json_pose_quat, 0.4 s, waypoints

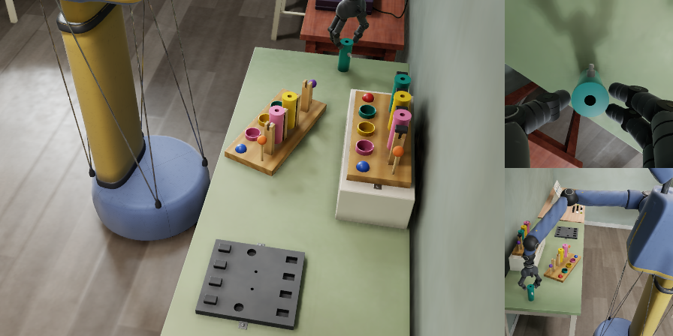R 801 212 131, 1 -1 -100, -77 -64 0, 48, tips 0 -36 176, 15 35 178, -15 34 178. Base. Camera 998 -1731 1353, -20 68 -70, 96 28 1
{"arm": {"position": [0.801, 0.212, 0.131], "rotation": [0.001, 0.904, -0.427, 0.008], "gripper": 0.048, "thumb": [0.000, -0.036, 0.176], "index": [0.015, 0.035, 0.178], "middle": [-0.015, 0.034, 0.178]}, "base": [0.000, 0.000, 0.000]}

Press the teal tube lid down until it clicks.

{"arm": {"position": [0.801, 0.211, 0.151], "rotation": [-0.001, 0.903, -0.429, 0.001], "thumb": [0.000, -0.035, 0.176], "middle": [-0.015, 0.035, 0.178]}}
